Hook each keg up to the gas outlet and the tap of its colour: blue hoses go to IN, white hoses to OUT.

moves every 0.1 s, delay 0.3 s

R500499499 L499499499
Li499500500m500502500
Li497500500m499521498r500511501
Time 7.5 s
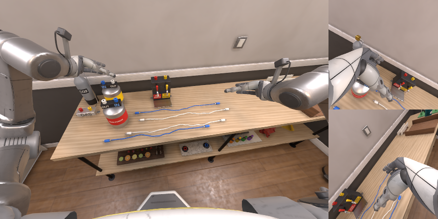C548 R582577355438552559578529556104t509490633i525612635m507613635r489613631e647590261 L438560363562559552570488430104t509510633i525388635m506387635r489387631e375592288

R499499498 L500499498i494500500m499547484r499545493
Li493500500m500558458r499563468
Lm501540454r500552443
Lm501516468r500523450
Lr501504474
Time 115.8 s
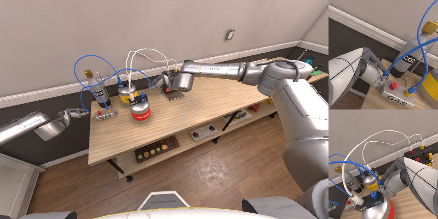C548 R481600389416554502503501600005t516534635i517562636m507549567r489547559e600550329 L368641372549554568581501441005t516467635i519439636m507451567r489453560e351574246

Rt502521493 L501499499
Rt501521493
Rt501521493
Rt501521493
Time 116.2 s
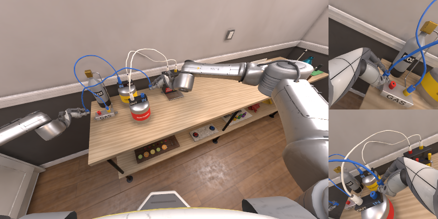C548 R482600389416554502503501600005t516534635i517562636m507549567r489547560e600550329 L368641372549554568581501441006t516467635i520439636m507451567r489453560e351575246

Rt501521493
R500499498t501521493 L502498500
R496499498t501521493 L505499502499501500500t505478493
R490500496501500501500t501521493 L509499506498501499500e503503511
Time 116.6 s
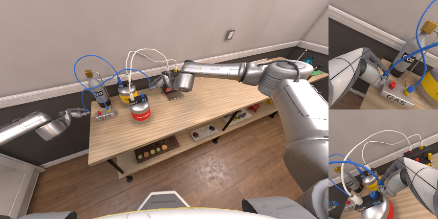C548 R482600389416554502503501600005t516534635i517562636m507549567r489547560e600550329 L369641372549554568581501441006t516467635i520439636m507451567r489453560e351575246

R483501494502500502500t501521493 L515500511498500499500
R478502493t501521493 L519501514497500500500t506478493
R479503494501501501500t501521493 L519501514497500500500t506478493e507511518
R482503494t501521493i504480492 L515501511t506475491i501522490e507515511
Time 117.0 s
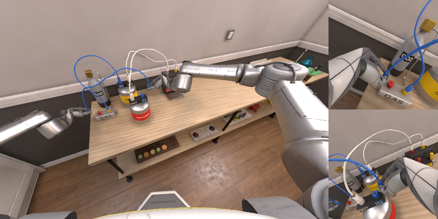C548 R479601389416554502503500600005t516534635i517562636m507549567r489547560e599552330 L371641374550555567580499440005t516467635i520439636m507451567r489453560e351575248

R488503494501500501500t501521493 L511502506t507473490i502524489e506514507
R494502496t501521494 L506502502t506478493i500520492e505511505
R499502498t501520494 L504502500t507479493i502519492e504509503
R501501499t501520494 Lt506479493e503507502
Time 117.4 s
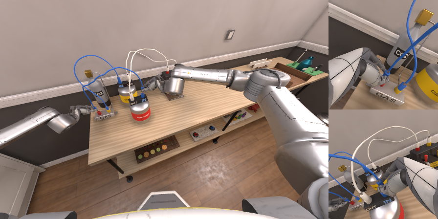C548 R470602386415553503503499600005t516534635i519562636m507549567r489547560e593559331 L378643380550557565580497440005t516466635i520439636m507451567r489453560e354580253

Rt501521493 L501500499t506479493
Rt502521493 Lt506479493i502520492
Rt502521493 Lt506479493
Rt502521493 Lt507479493
